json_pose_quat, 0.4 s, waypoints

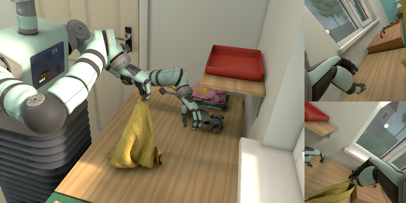R 506 -65 322, 19 12 -98, 93 -34 14, 0, tips 12 36 105, 18 40 105, 3 40 106. L 639 68 147, 10 -35 -93, -77 57 -30, 37, tips 12 -15 104, 18 -64 105, 3 -64 106. Base. Camera 726 -720 723, -25 82 -52, 95 30 2
{"right": {"position": [0.506, -0.065, 0.322], "rotation": [0.007, 0.810, 0.576, 0.110], "gripper": 0.000, "thumb": [0.012, 0.036, 0.105], "index": [0.018, 0.040, 0.105], "middle": [0.003, 0.040, 0.106]}, "left": {"position": [0.639, 0.068, 0.147], "rotation": [0.033, 0.429, -0.884, 0.183], "gripper": 0.037, "thumb": [0.012, -0.015, 0.104], "index": [0.018, -0.064, 0.105], "middle": [0.003, -0.064, 0.106]}, "base": [0.000, 0.000, 0.000]}

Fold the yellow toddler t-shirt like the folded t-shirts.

{"right": {"position": [0.505, -0.066, 0.321], "rotation": [0.004, 0.810, 0.576, 0.111], "thumb": [0.016, 0.060, 0.093], "index": [0.015, 0.025, 0.098], "middle": [0.004, 0.031, 0.101]}, "left": {"position": [0.598, 0.101, 0.142], "rotation": [0.126, 0.496, -0.834, 0.205], "gripper": 0.043, "thumb": [0.012, -0.012, 0.104], "index": [0.018, -0.065, 0.105], "middle": [0.003, -0.067, 0.106]}}
